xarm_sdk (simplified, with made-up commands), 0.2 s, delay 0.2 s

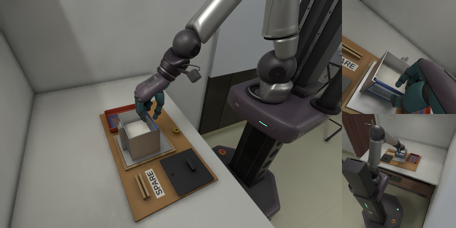R 490 -85 874, 2 0 -100, 99 -11 2, 7, tips 15 31 125, 15 63 126, 6 43 74, -10 40 66, -22 40 59. Camera 658 313 1240, -40 -66 -63, -87 50 3
arm.set_servo_cartesian([489.8, -85.3, 873.7, 179.0, -0.2, 83.9])
arm.set_gripper_position(66)
arm.move_thumb(14.9, 30.8, 124.6)
arm.move_index(15.3, 63.2, 125.7)
arm.move_middle(6.4, 43.5, 74.1)
arm.move_ring(-10.2, 40.2, 65.9)
arm.move_little(-21.6, 39.7, 58.7)

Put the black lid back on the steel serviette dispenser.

arm.set_servo_cartesian([477.2, -52.1, 902.7, 179.2, 0.1, 84.7])
arm.set_gripper_position(115)
arm.move_thumb(14.9, 26.8, 124.6)
arm.move_index(15.3, 67.2, 125.7)
arm.move_middle(6.3, 43.5, 74.1)
arm.move_little(-21.6, 38.8, 59.7)
